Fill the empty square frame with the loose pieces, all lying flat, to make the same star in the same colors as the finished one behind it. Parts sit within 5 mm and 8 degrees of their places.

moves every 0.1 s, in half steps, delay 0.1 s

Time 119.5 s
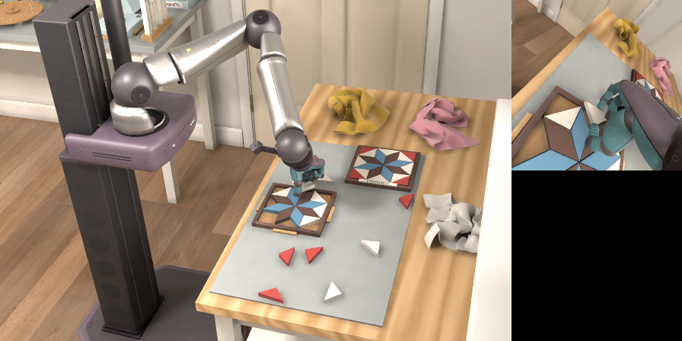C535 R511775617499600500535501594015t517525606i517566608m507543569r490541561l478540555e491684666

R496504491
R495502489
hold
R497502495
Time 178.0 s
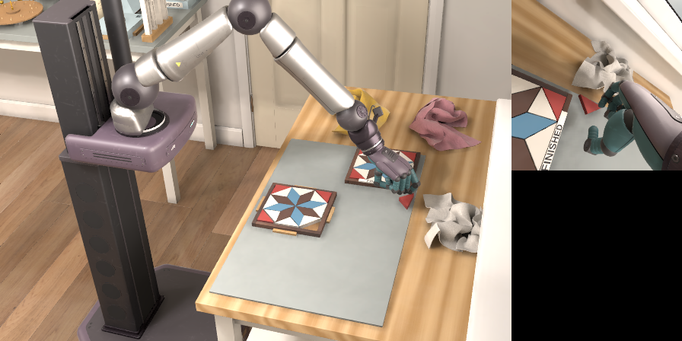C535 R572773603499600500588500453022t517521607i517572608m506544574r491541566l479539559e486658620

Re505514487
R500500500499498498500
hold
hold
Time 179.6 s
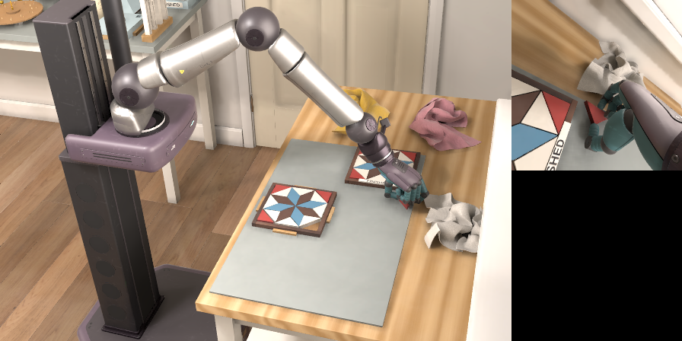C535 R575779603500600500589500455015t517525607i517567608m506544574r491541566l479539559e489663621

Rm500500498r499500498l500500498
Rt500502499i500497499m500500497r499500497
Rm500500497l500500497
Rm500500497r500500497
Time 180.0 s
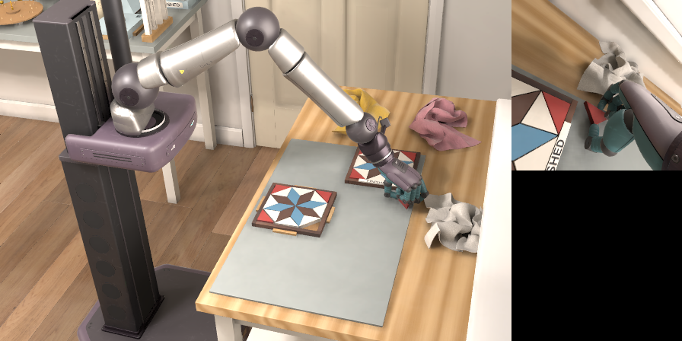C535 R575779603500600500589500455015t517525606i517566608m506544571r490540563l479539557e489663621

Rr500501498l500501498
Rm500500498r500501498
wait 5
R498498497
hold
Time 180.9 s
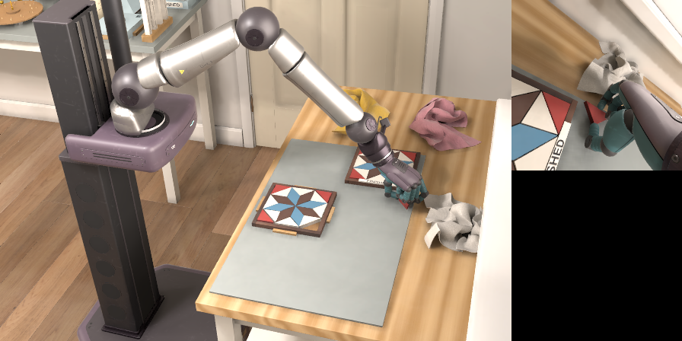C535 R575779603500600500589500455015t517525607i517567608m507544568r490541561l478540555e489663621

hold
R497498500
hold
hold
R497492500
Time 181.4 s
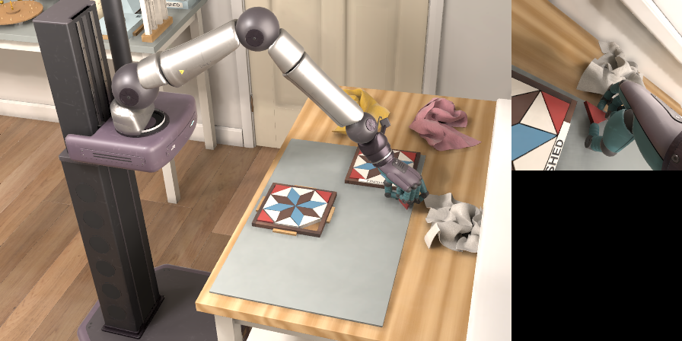C535 R575779603500600500589500455015t517526607i517567608m507544568r490541561l478540555e489663621

R497484500
R497474500
R496470498500498500500
R492472496500490500500
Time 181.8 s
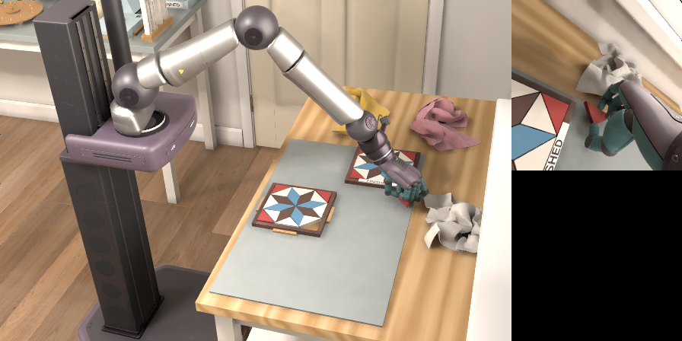C535 R575777603500600500589500455015t517526607i517567608m507544568r490541561l478540555e487661619

R484478494500482500500
R473484490500470500500
R466484487502462499500
R462486485503456500500
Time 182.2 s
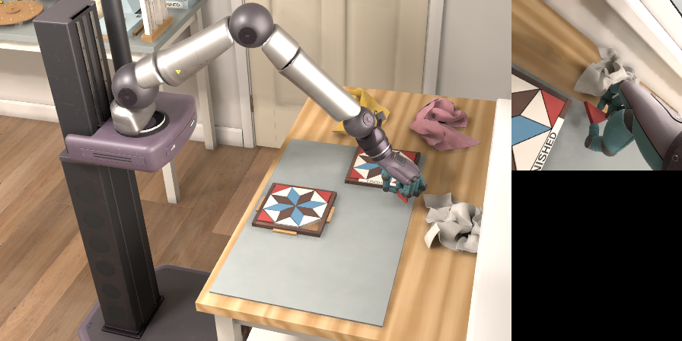C535 R573773602500600499594500466015t517526607i517567608m507544568r490541561l478540555e483657611

R460488484503454500500
R460488484500454500500
R460490484500452500500
R461490486500452500500
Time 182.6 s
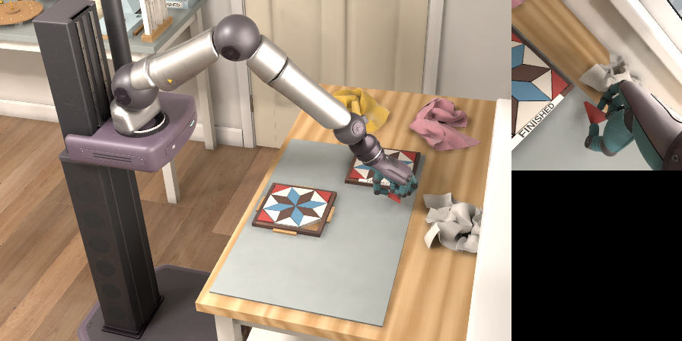C535 R566772599499600500600501492015t517526607i517567608m507544568r490541561l478540555e474659589

R461492486502454499500
R462492488502456499500e409616356
R468494496502462499500e401676357
R482490488e416680388
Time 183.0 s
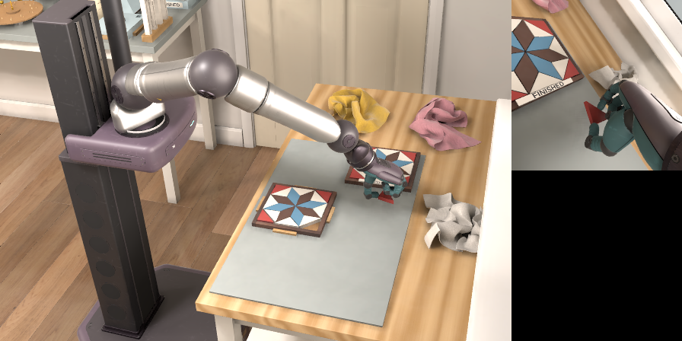C535 R559771598499600500598501519015t517526607i517567608m507544568r490541561l478540555e459676565

Re447622439
R500490490
hold
hold
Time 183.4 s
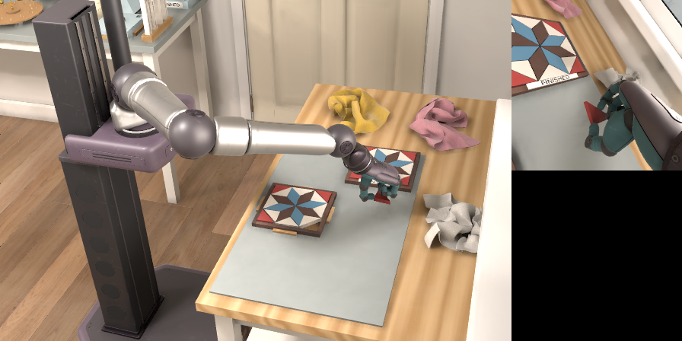C535 R558770596500600500597500526015t517526607i517567608m507544568r490541561l478540555e453692557

hold
hold
hold
R498498504
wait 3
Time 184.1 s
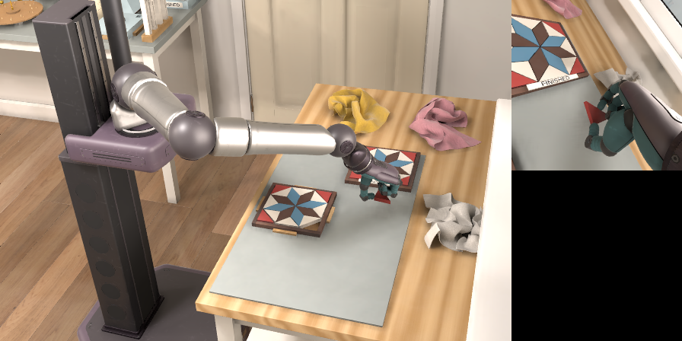C535 R558770596500600500597500526015t517526607i517567608m507544568r490541561l478540555e453691557

R500498503e493536493
Re491548491
hold
R497498500499500498500
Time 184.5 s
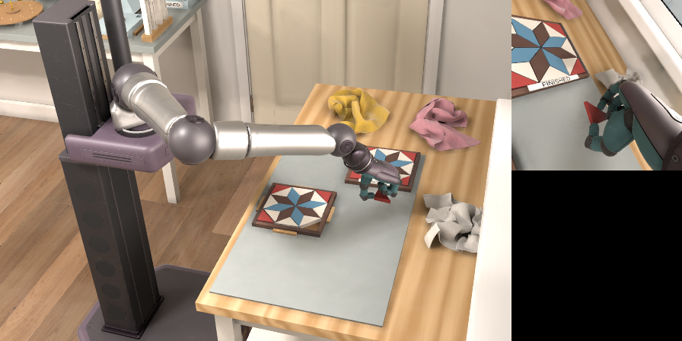C535 R558770597500600500597500526015t517526607i517567608m507544568r490541561l478540555e452695556

hold
hold
hold
R498498501500516500500
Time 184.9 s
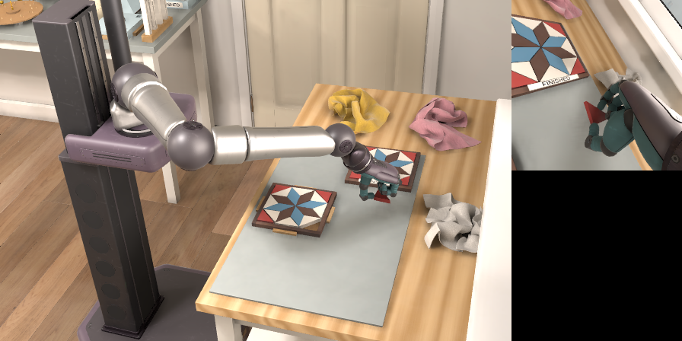C535 R558770596500600500597500526015t517526607i517567608m507544568r490541561l478540555e451697556

R497498500500532500500
R496498501500546500500
R494496499500550500500
R493496497500550500500e511478509
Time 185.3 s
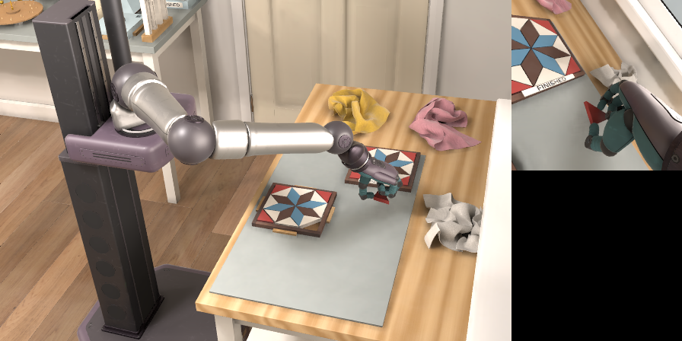C535 R558770596500600500600500508015t517526607i517567608m507544568r490541561l478540555e453691557

R490496497500550500500
R489496498500550500500
R488496496500550500500
R485496496500550500500
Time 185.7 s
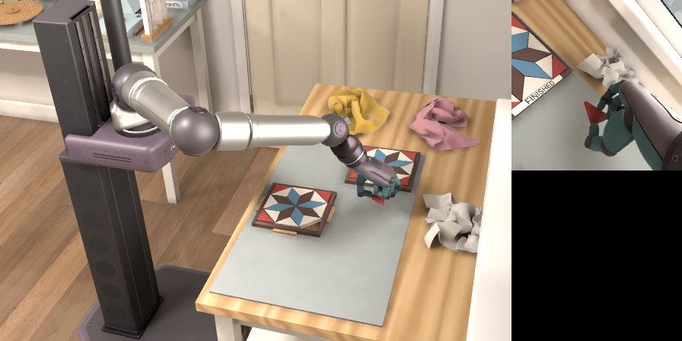C535 R556769596500600500598500479015t517526607i517567608m507544568r490541561l478540555e455689559

R484496494500552500500e517500510
R484496494500552500500
R482496495500550500500
R481496494500550500500
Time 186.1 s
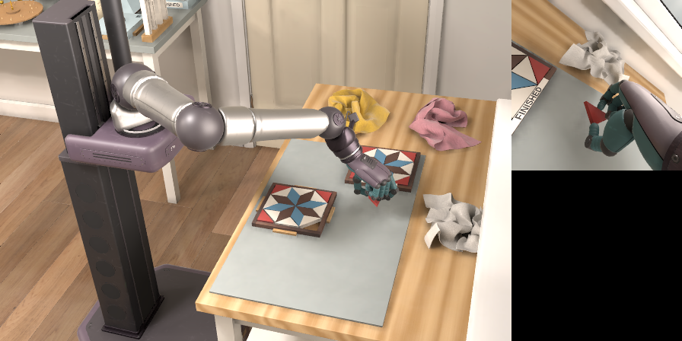C535 R554769595500600500587500451015t517526607i517567608m507544568r490541561l478540555e458688561

R478494493500550500500
R478494493500550500500
R477494492498550501500e523502515
R477496492498550501500
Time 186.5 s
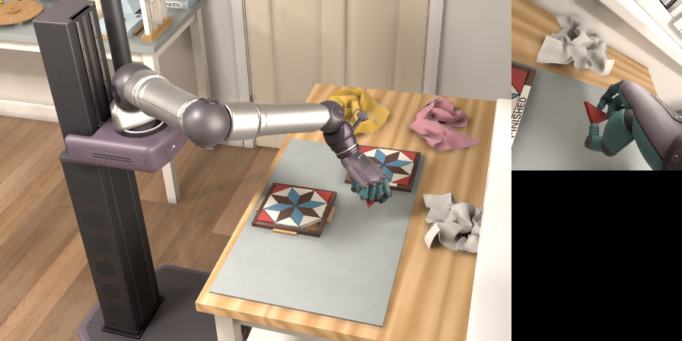C535 R551768593500600501569500427015t517526607i517567608m507544568r490541561l478540555e461687563

R476498490498550501500
R474498491500550500500
R474496491500550500500
R474496491500550500500
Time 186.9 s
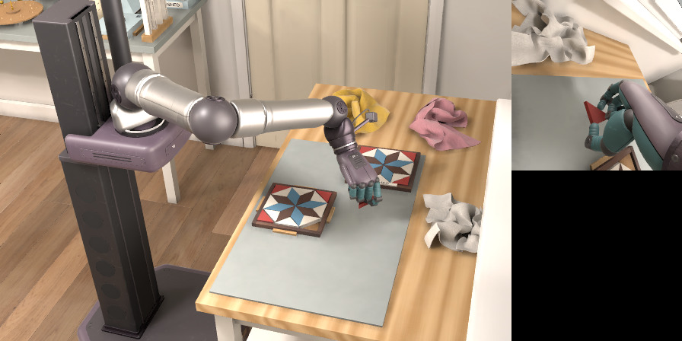C535 R547768592500600500544500410015t517526607i517567608m507544568r490541561l478540555e465688566

R474496491498550501500e519512513
R473498490498550501500e518516512
R470500489500550500500
R470500489500550500500
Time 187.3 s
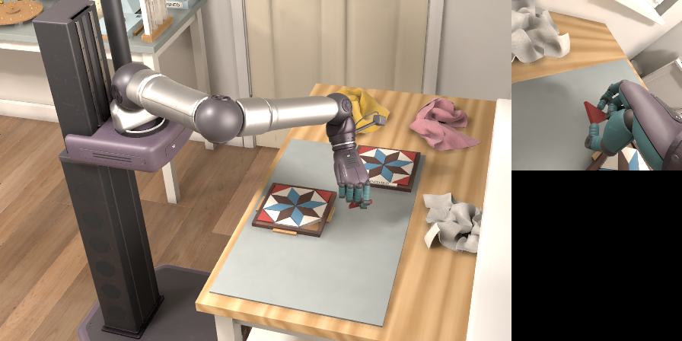C535 R543768590500600500516500401015t517526607i517567608m507544568r490541561l478540555e467690567

R470500489500550500500
R471498491500550500500
R473498490500550500500e516490516
R471500491501550502500e518470522
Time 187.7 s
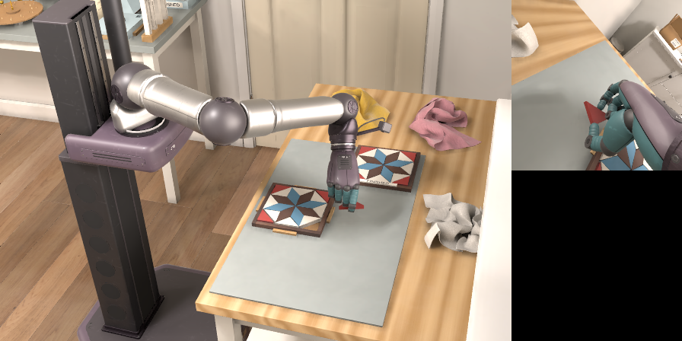C535 R538768588501600500486500401015t517526607i517567608m507544568r490541561l478540555e469691569

R472500488501550502500e518454526
R470500489500550500500e515456524
R472500488500550500500e512466521
R473500490500550500500e510476517
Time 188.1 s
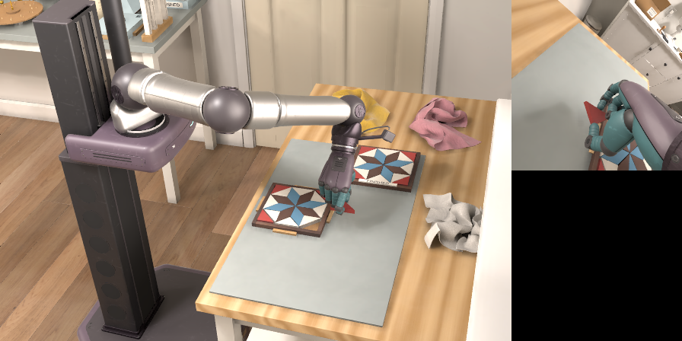C535 R533768586500600500458500409015t517526607i517567608m507544568r490541561l478540555e471683573

R473500490501550502500e508488511
R473500490501550502500e506482513
R473502490500550500500e506490508
R473502490500550500500
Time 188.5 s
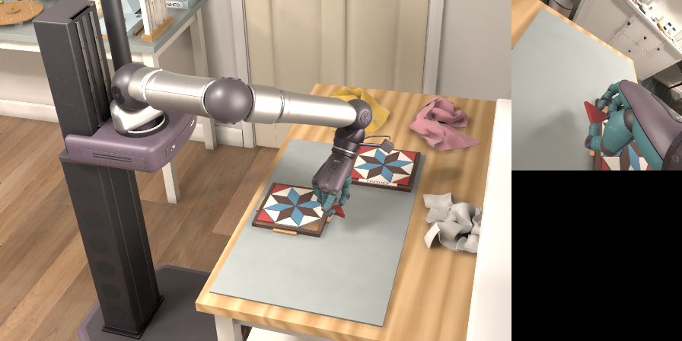C535 R529769584500600501433500426015t517526607i517567608m507544568r490541561l478540555e472680575

R473502490500550500500
R474502491501550502500e501498502
R477502492500550500500e500492503
R477500492500550500500
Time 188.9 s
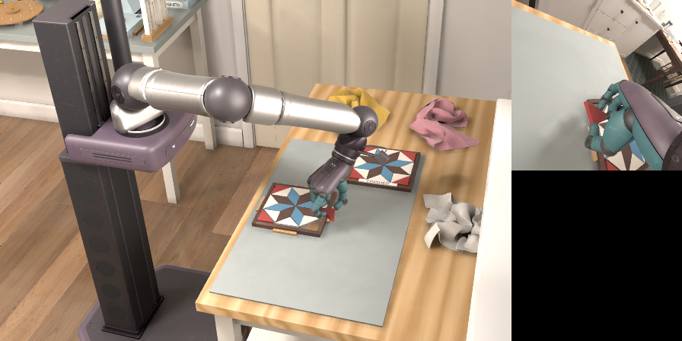C535 R525769583500600500414500449015t517526607i517567608m507544568r490541561l478540555e472680574

R477500492500550500500
R479500491500550500500
R480502492500550500500
R481502494500550500500
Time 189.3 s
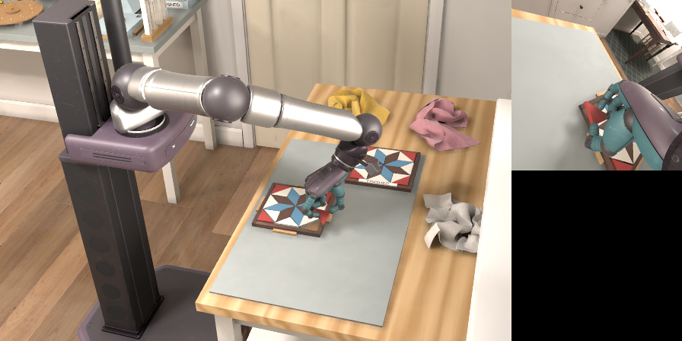C535 R521770581500600500403500476015t517526607i517567608m507544568r490541561l478540555e470681572

R482502495501550502500
R484502494501550502500
R485504493500550500500
R487506495500550500500
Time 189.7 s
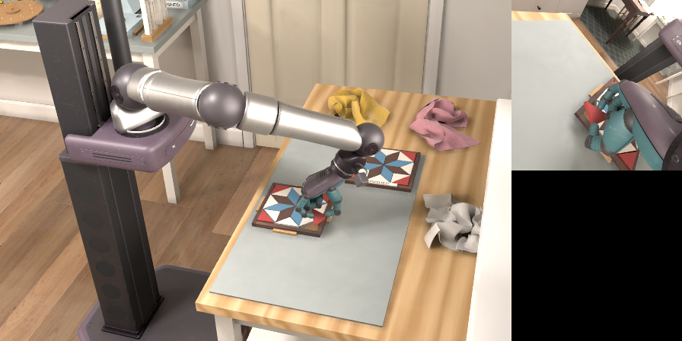C535 R519770580500600500400500506015t517526607i517567608m507544568r490541561l478540555e468683569

R488506496500548500500
R489504498500550500500
R492504499502550499500
R494504499502550499500
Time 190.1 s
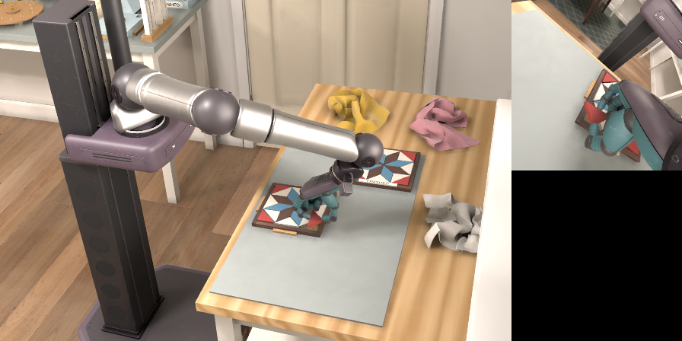C535 R517771579500600500406500535015t517526607i517567608m507544568r490541561l478540555e464685566

R494504499500550500500
R497504500500550500500e474520477
R497504500500550500500
R498506501502550499500
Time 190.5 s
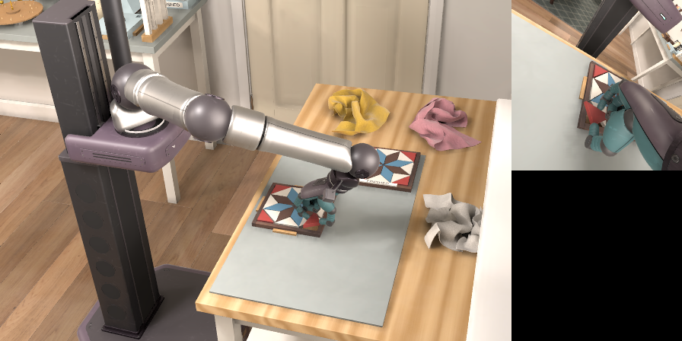C535 R517772579500600500421500561015t517526607i517567608m507544568r490541561l478540555e460687562

R498504501500550500500
R498504501500550500500
R498504501500546500500
R498502501500534500500
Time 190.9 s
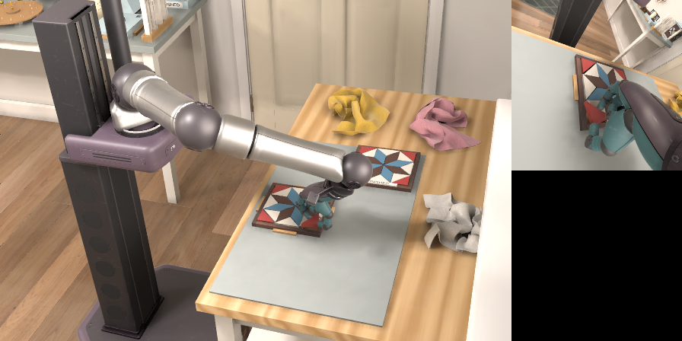C535 R516773579499600500442500582015t517526607i517567608m507544568r490541561l478540555e454688559

hold
hold
hold
hold
